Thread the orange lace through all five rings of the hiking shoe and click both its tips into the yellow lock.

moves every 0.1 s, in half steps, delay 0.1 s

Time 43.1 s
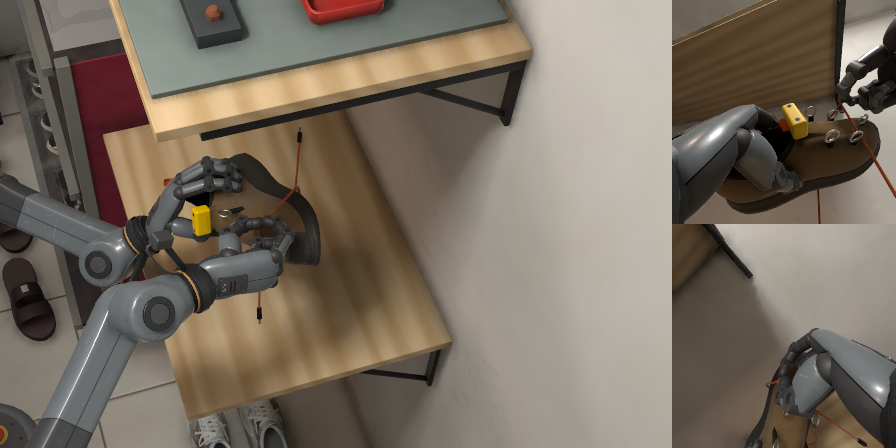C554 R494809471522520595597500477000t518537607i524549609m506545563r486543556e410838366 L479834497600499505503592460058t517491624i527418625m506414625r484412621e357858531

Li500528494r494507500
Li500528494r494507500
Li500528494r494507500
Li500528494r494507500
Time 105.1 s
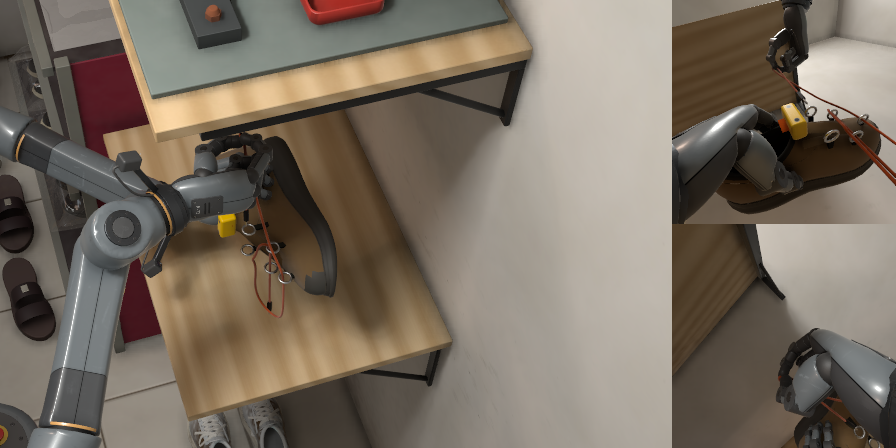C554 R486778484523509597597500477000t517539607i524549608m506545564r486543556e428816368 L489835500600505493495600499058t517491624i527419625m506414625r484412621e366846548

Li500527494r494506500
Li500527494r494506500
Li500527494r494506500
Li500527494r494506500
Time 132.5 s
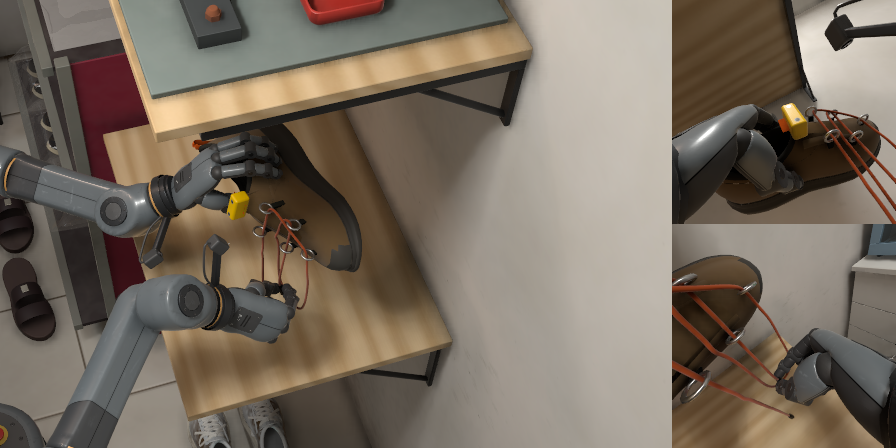C554 R498851471524558578586525455000t514538622i524553624m506544565r487541558e418832369 L491823500598519509482598490058t517491624i527419625m506415625r484412621e363854534

R458468455513496480500e444492439 L497484498i500527494r494506500
R452462449516496475500e426496434 L497480498501500498500i500527494r494506500
R453456452519494472500t508519493i498481491m500501500r500501500 L497480498i500527494r494506500
R459452461520492470500 L497482498i500527494r494506500
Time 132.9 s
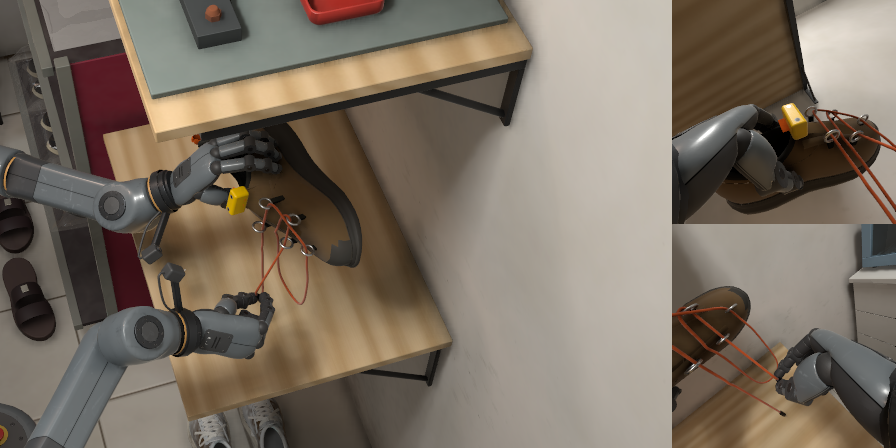C554 R488842461530544585591514460000t514538623i524553624m506544563r486542556e404831356 L491819499598519509482598491058t517491624i527419625m506415625r484412621e363854534

R468452476521492468500 L497486501499500497500i500527494r494506500
R475452491521494468500 L499488502i500527494r494506500
R481450500521494468500 L499490502499500497500i500527494r494506500
R487448506521494468500 L497490501i500527494r494506500
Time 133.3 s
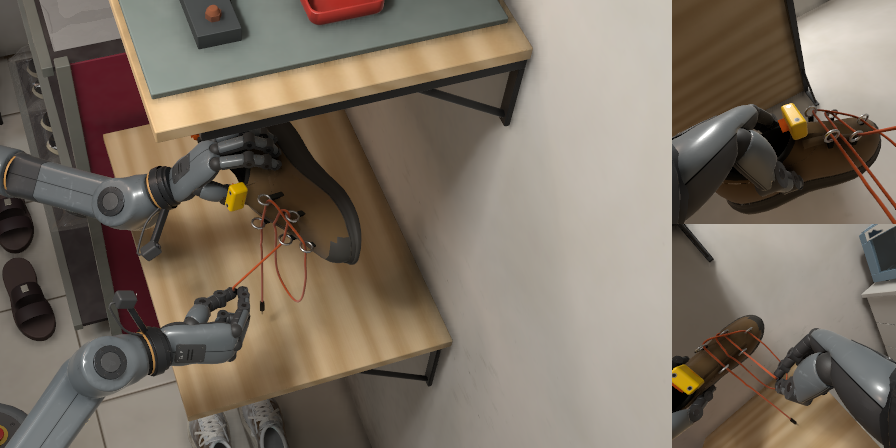C554 R482831459533524591594497466000t515538623i524553625m506545564r486543557e389839355 L491817499598518509482598491058t517491624i527419625m506415625r484412621e364854534

R487450508521494468500 L497492501i500527494r494506500
R488450511521492468500 L498492499i500527494r494506500
R487452516519492467500 Li500527494r494506500
R486456522518494469500t504519493 L497494501i500527494r494506500
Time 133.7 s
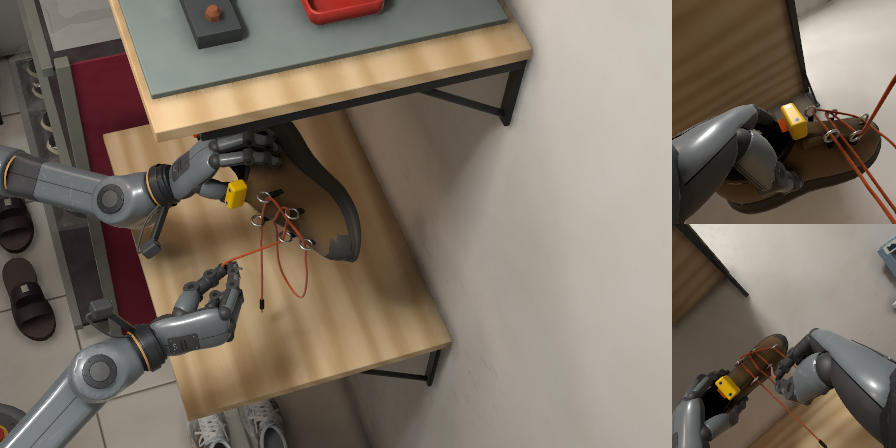C554 R479820461531504595593479470000t515538623i524553625m506545564r486543557e379853368 L491816499598518509483598491058t517491624i527419625m506415625r484412621e364854533

R486458529520494470500 Li500527494r494506500
R484458535521492468500 L499496502i500527494r494506500
R482462541520492470500 Li500527494r494506500
R483468544518494473500 Li500527494r494506500
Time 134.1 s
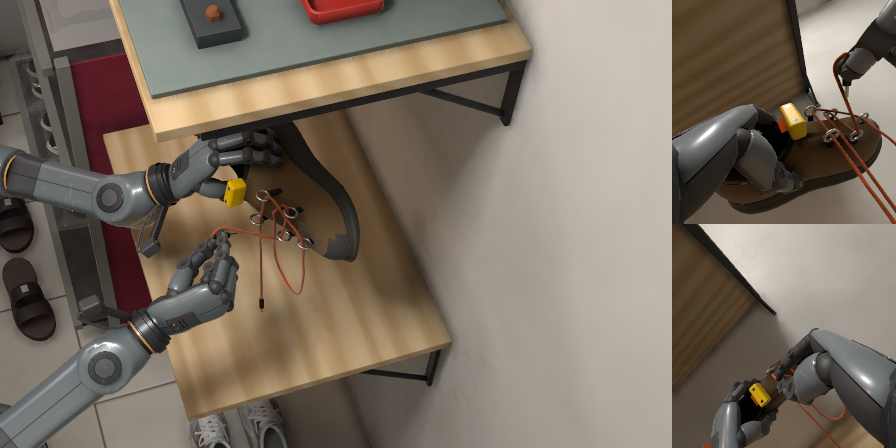C554 R476812468525484595588463471000t512539622i524553624m506545564r486543557e371864393 L491816499598518509483598491058t517491624i527419625m506414625r484412621e364854534

R484472542515496477500 L498498499501500498500i500527494r494506500
R486476539512496482500 Li500527494r494506500
R491484532508496488500 Li500527494r494506500
R495490523504498493500 Li500527494r494506500
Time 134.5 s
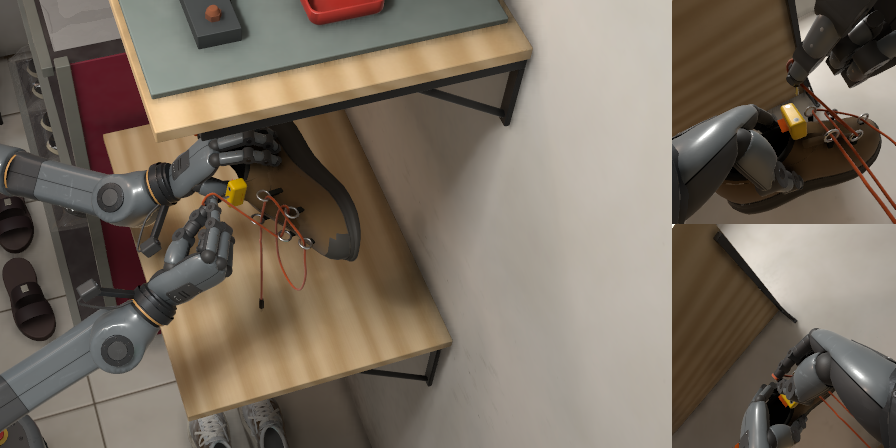C554 R473807477519473594583454470000t512539622i524552624m506545564r486543557e369865411 L491816500598518509483598491058t517491624i527419625m506414625r484412621e364854534

R496496514 Li500527494r494506500
R496498509e504500498 Li500527494r494506500
Li500527494r494506500
Li500527494r494506500
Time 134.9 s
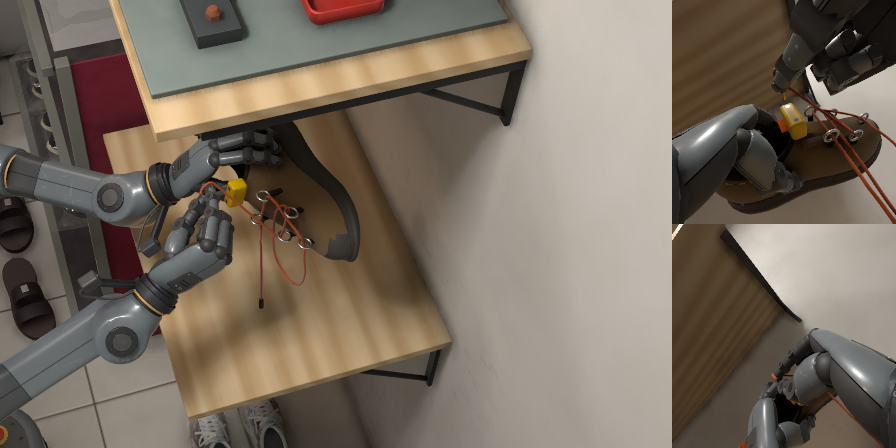C554 R473806479519472594583453469000t512539622i524552624m506545564r486543557e370865413 L491816499598518509483598492058t517491624i527419625m506414625r484412621e364854534

R498500499 Li500527494r494506500
Li500527494r494506500
Li500527494r494506500
Li500527494r494506500
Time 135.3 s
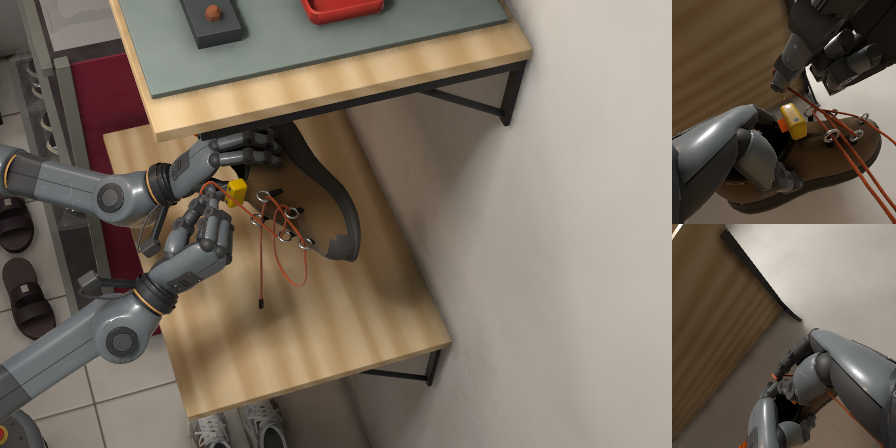C554 R473807479519472594583453469000t512539622i524552624m506545564r486543557e369865413 L491816499598518509483598492058t517491624i527419625m506414625r484412621e364854534

L498496499i500527494r494506500
Li500527494r494506500
Li500527494r494506500
Li500527494r494506500
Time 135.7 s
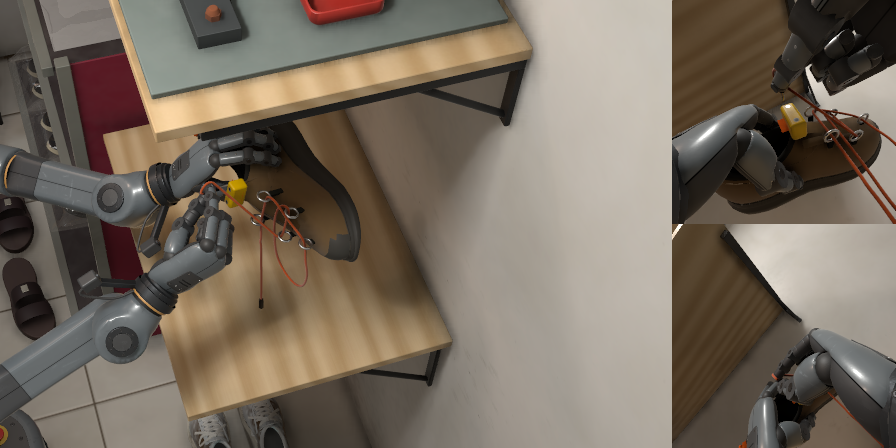C554 R473807479519472594583453469000t512539622i524552624m506545564r486543557e369865413 L491816499598518509483598492058t517491624i527419625m506414625r484412621e364854534

Li500527494r494506500
Li500527494r494506500
Li500527494r494506500
Li500527494r494506500
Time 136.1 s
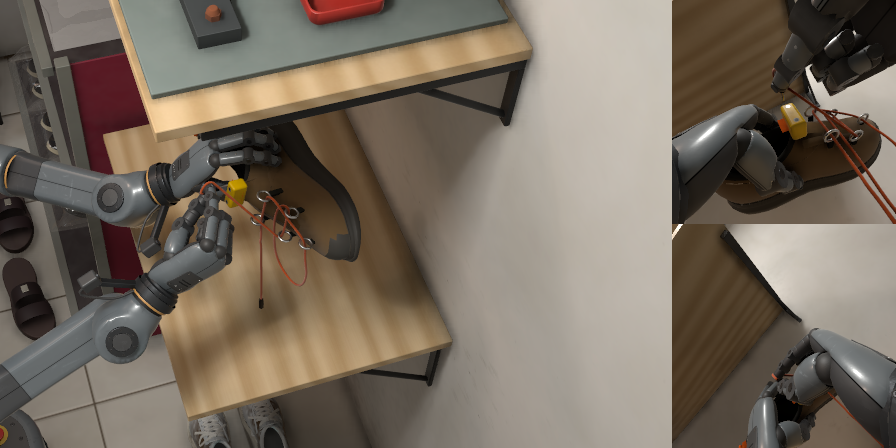C554 R473807479519472594583453469000t512539622i524552624m506545564r486543557e369865413 L491816499598518509483598492058t517491624i527419625m506414625r484412621e364854534

Li500527494r494506500
Li500527494r494506500
Li500527494r494506500
Li500527494r494506500
Li500527494r494506500
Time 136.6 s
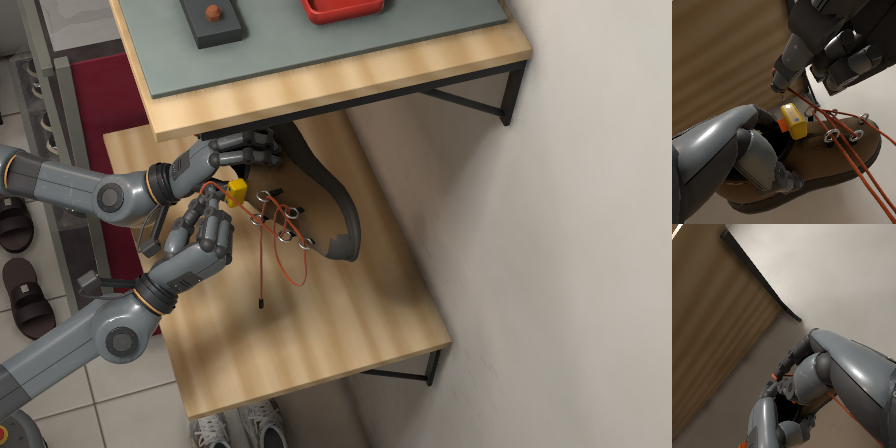C554 R473807479519472594583453469000t512539622i524552624m506545564r486543557e369865412 L491816499598518509483598492058t517491624i527419625m506414625r484412621e364854534

R497500498498498503500 Li500527494r494506500
R493502496495498508500 Li500527494r494506500
R492504495492498512500 Li500527494r494506500
R492504495491498513500 Li500527494r494506500
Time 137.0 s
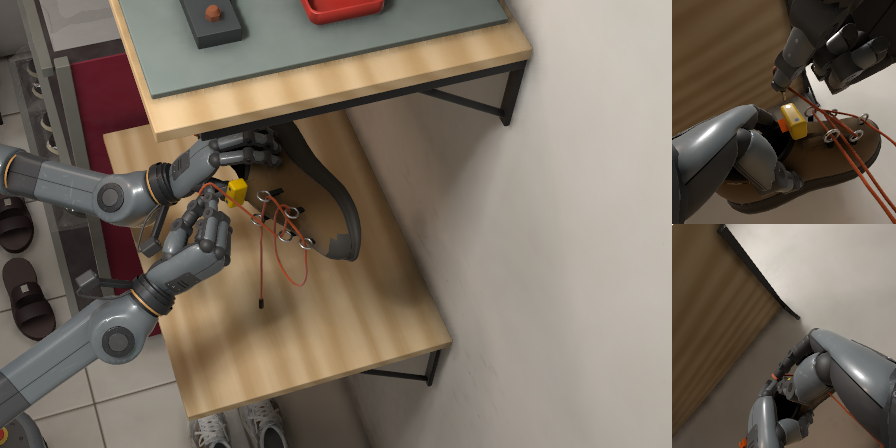C554 R472807479519476595586457472000t512539622i524552624m506545564r486543557e371865406 L491816499598518509483598492058t517491624i527419625m506414625r484412621e364854534

R494502494495498508500 Li500527494r494506500
R497500498 Li500527494r494506500
Li500527494r494506500
Li500527494r494506500
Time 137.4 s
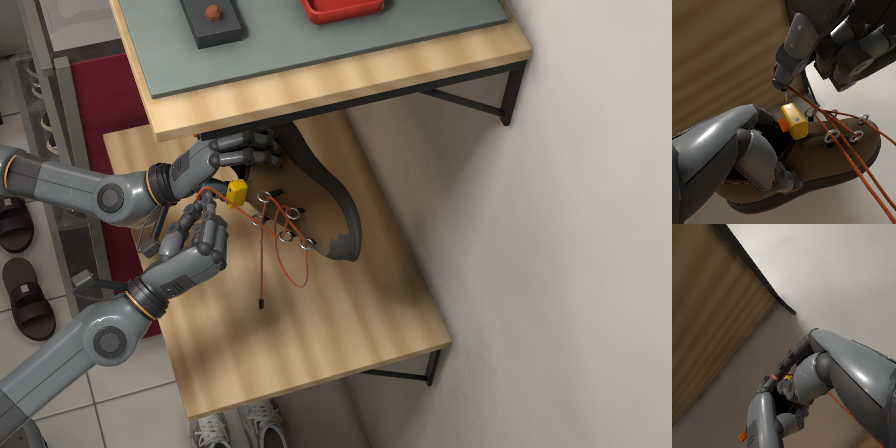C554 R472808478519480596587459474000t512539622i524552624m506545564r486543557e372865401 L491816499598518509483598492058t517491624i527419625m506414625r484412621e364854534

Li500527494r494506500
Li500527494r494506500
Li500527494r494506500
Li500527494r494506500
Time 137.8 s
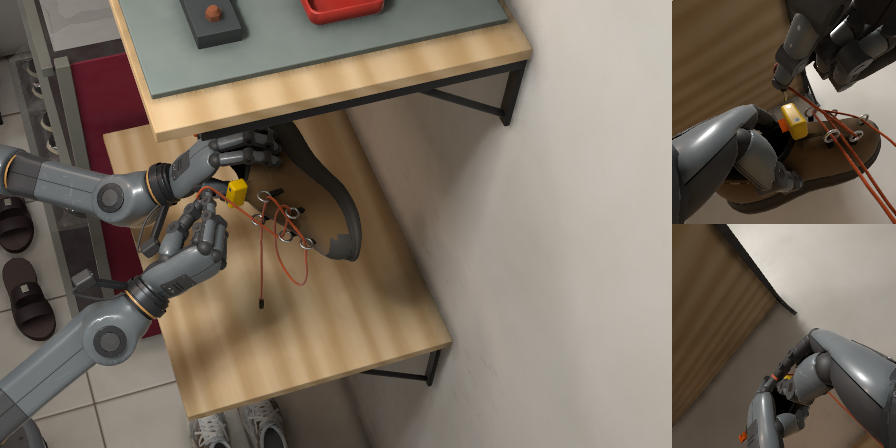C554 R472808478519479596587459474000t512539622i524552624m506545564r486543557e372865401 L491816499598518509483598492058t517491624i527419625m506414625r484412621e364854534

Li500527494r494506500
Li500527494r494506500
Li500527494r494506500
Li500527494r494506500
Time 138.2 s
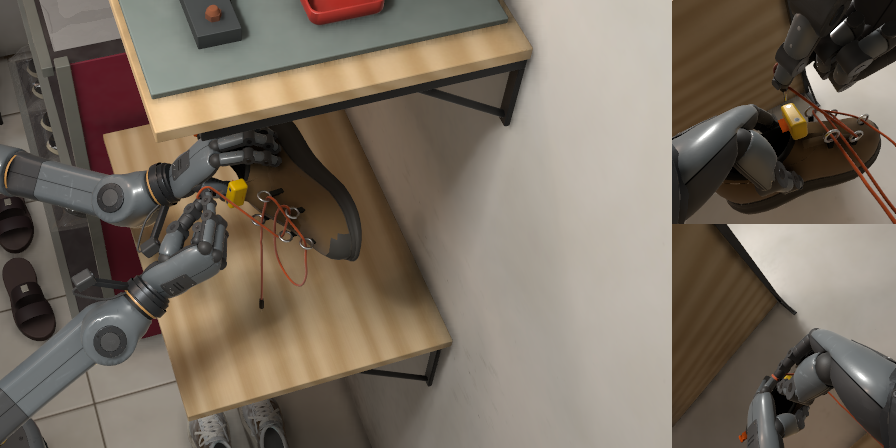C554 R472808478519479596587459474000t512539622i524552624m506545564r486543557e372865401 L491816499598518509483598492058t517491624i527419625m506414625r484412621e364854534

Li500527494r494506500
Li500527494r494506500
Li500527494r494506500
Li500527494r494506500
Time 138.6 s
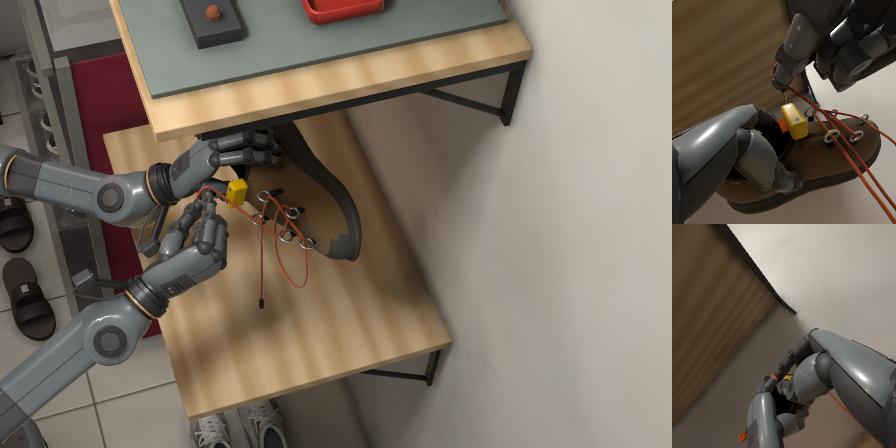C554 R472808478519479596587459474000t512539622i524552624m506545564r486543557e372865401 L491816499598518509483598492058t517491624i527419625m506414625r484412621e364854534

Li500527494r494506500
Li500527494r494506500
Li500527494r494506500
Li500527494r494506500
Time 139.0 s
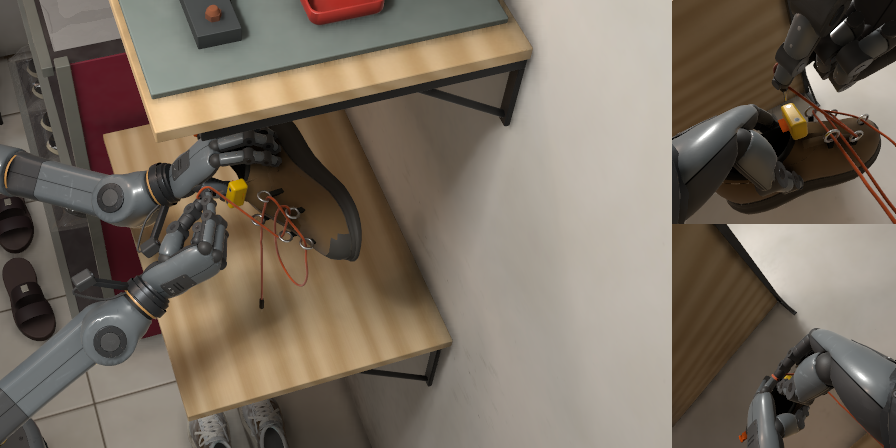C554 R472808478519479596587459474000t512539622i524552624m506545564r486543557e372865401 L491816499598518509483598492058t517491624i527419625m506414625r484412621e364854534

Li500527494r494506500
Li500527494r494506500
Li500527494r494506500
Li500527494r494506500
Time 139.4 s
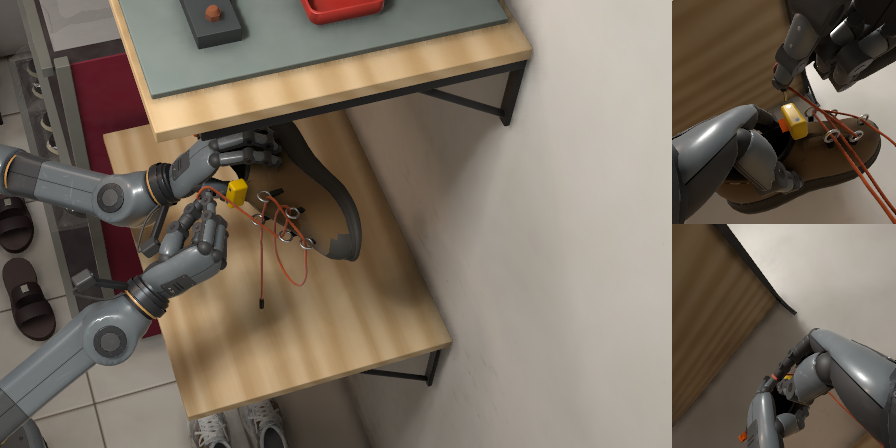C554 R472808478519479596587459474000t512539622i524552624m506545564r486543557e372865401 L491816499598518509483598492058t517491624i527419625m506414625r484412621e364854534

Li500527494r494506500
Li500527494r494506500
Li500527494r494506500
Li500527494r494506500
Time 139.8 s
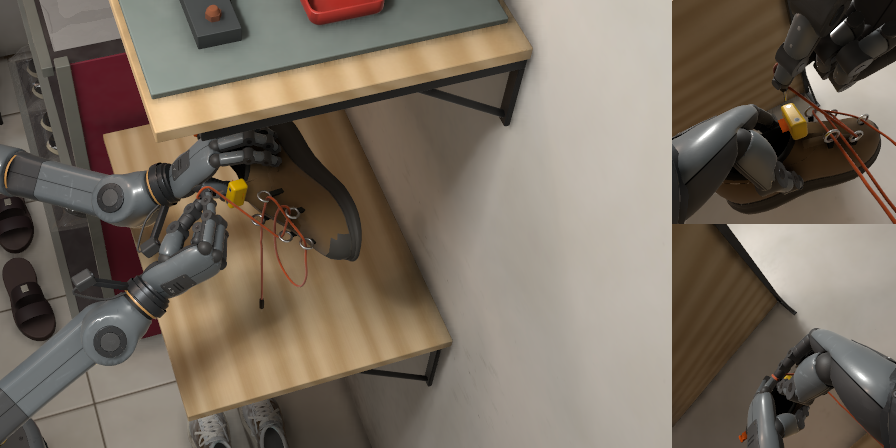C554 R472808478519479596587459474000t512539622i524552624m506545564r486543557e372865401 L491816499598518509483598492058t517491624i527419625m506414625r484412621e364854534

Li500527494r494506500
R500500500499502502500 Li500527494r494506500
R502500501498502503500 Li500527494r494506500
R502500501497502505500 Li500527494r494506500
R504500501 Li500527494r494506500
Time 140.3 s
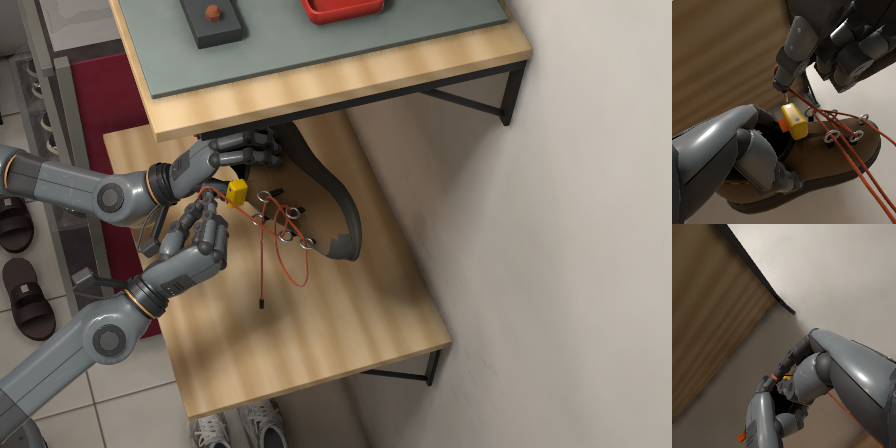C554 R472808478521481596588461473000t512539622i524552624m506545564r486543557e373865400 L491816499598518509483598492058t517491624i527419625m506414625r484412621e364854534

R505500503497502501500 Li500527494r494506500
R505500503 Li500527494r494506500
R502502504500500500500 Li500527494r494506500
R503500502 Li500527494r494506500
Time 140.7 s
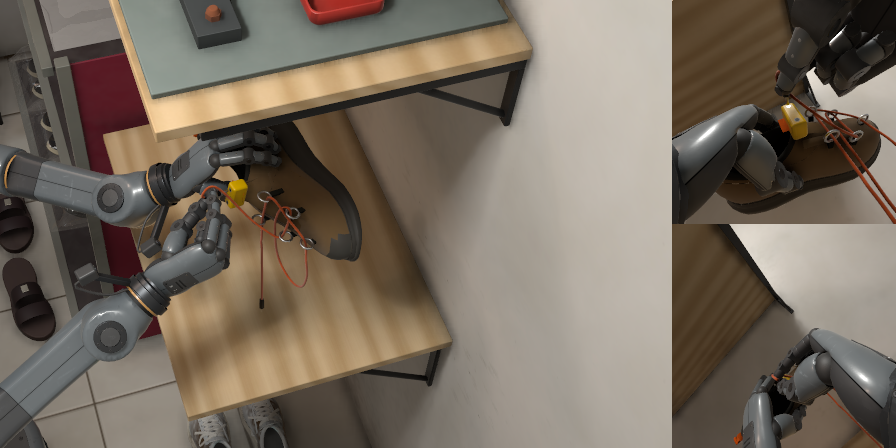C554 R474808479522482596588461473000t512539622i524552624m506545564r486543557e374865400 L491816499598518509483598492058t517491624i527419625m506414625r484412621e364854534

Li500527494r494506500
Li500527494r494506500
Li500527494r494506500
R497500501 Li500527494r494506500
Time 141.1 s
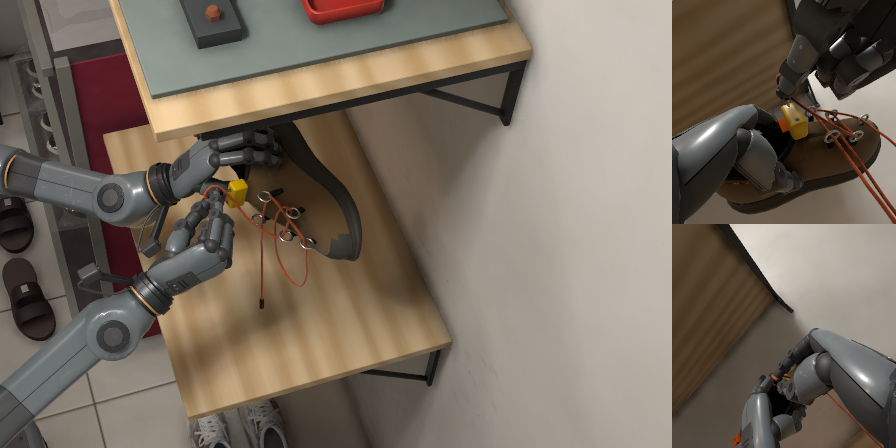C554 R474808479522482596588461473000t512539622i524552624m506545564r486543557e375865400 L491816499598518509483598492058t517491624i527419625m506414625r484412621e364854534

Li500527494r494506500
Li500527494r494506500
Li500527494r494506500
Li500527494r494506500
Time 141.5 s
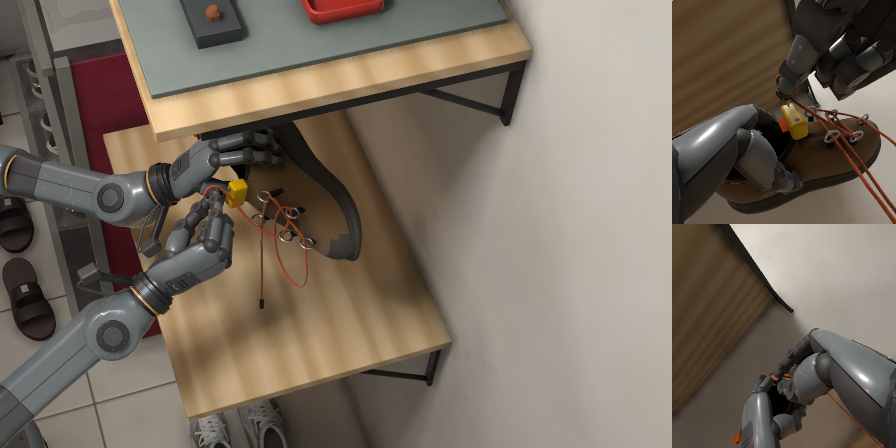C554 R474808479522482596588461473000t512539622i524552624m506545564r486543557e374865400 L491816499598518509483598492058t517491624i527419625m506414625r484412621e364854534

Li500527494r494506500
R500498500 Li500527494r494506500
R503500502 Li500527494r494506500
R506500502 Li500527494r494506500
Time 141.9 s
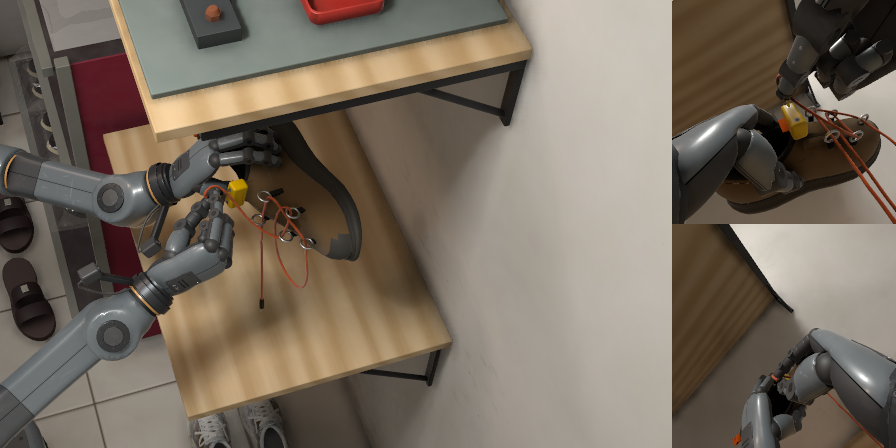C554 R475808479522482596588461473000t511539622i524552624m506545564r486543557e375865400 L491816499598518509483598492058t517491624i527419625m506414625r484412621e364854534

R506500502 Li500527494r494506500
R508500503 Li500527494r494506500
R507502504 Li500527494r494506500
R507502504 Li500527494r494506500
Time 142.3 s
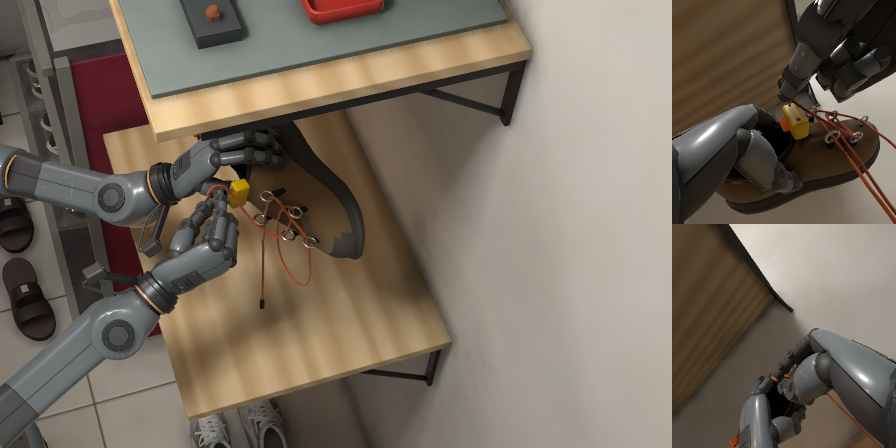C554 R476809480522482596588461473000t511539622i524551624m506545564r486543557e376865401 L491816500598518509482598492058t517491624i527419625m506414625r484412621e364854534

R508502503 Li500527494r494506500
R509502504 Li500527494r494506500
R508502505 Li500527494r494506500
R507500504 Li500527494r494506500
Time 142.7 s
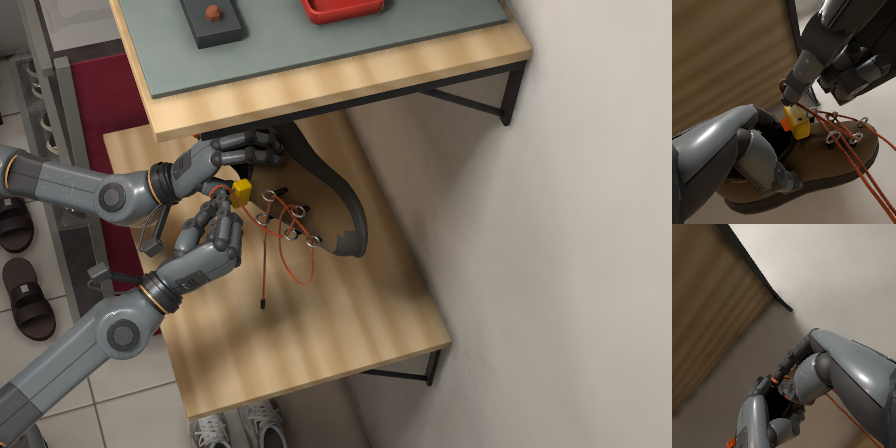C554 R478809480521482596588461473000t509539622i524548623m506545564r486543557e377865402 L492816500598519510482598491058t517491624i527419625m506414625r484412621e364854533

Lt507449484i500527494r494506500
R501500503 Li500527494r494506500
R494500501 Li500527494r494506500
R491500499 Li500527494r494506500
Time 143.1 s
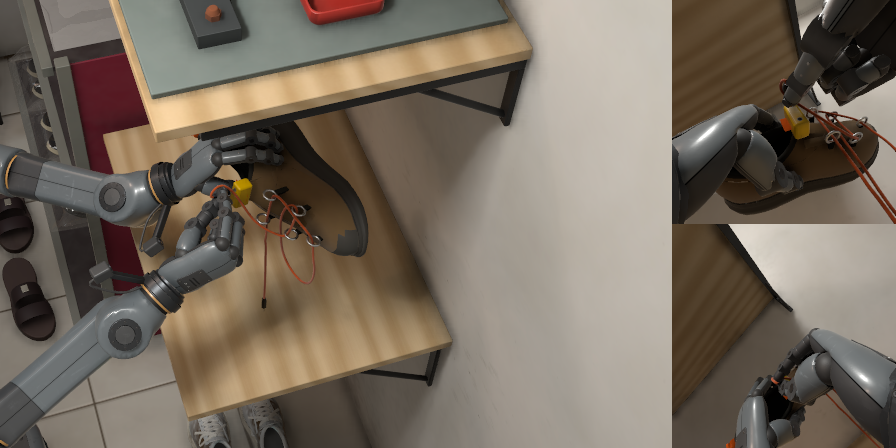C554 R477809480522482596588461473000t509539622i524548623m506545564r486543557e377865401 L492816500598519510482598491058t517491624i527419625m506414625r484412621e364854533

R489500498 Li500527494r494506500
R491498499 Li500527494r494506500
R496498499 Li500527494r494506500
Li500527494r494506500
